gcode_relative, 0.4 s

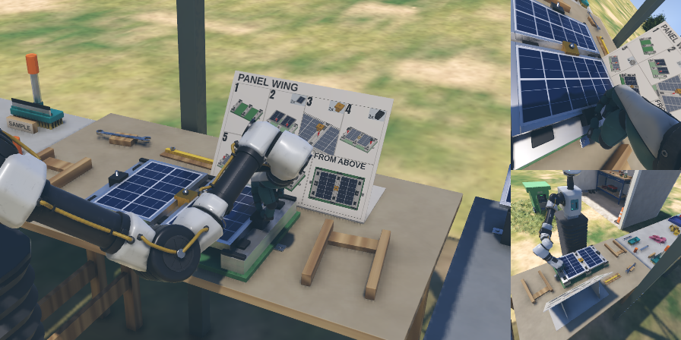R 554 -395 72, 0 -1 -100, 71 70 -1, 3, tips 18 34 107, 18 60 108, 7 44 74, -10 40 66, -21 39 60. Base. Camera -528 -885 811, 80 38 -47, 44 -90 2

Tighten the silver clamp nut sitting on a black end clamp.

G91 G1 X-0.6 Y0.0 Z0.3 A0.1 B-0.1 C-1.4 S0.0
M100 (thumb) 0.4 1.2 -2.4
M100 (index) 0.2 -4.4 -2.5
M100 (middle) 0.0 -0.1 -1.9
M100 (ring) 0.0 -0.1 -3.0
M100 (little) 0.2 0.5 -2.7
